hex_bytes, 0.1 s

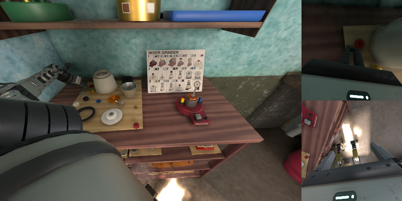R 332 178 72, 0 100 0, 75 0 -66, 110. L -479 398 613, 12 80 59, 98 0 -21, 12. Head 42 42. Camera 435, 0 66 75, 100 0 0

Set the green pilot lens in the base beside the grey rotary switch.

80080080080080080000081780F7D1800800800FFF800800
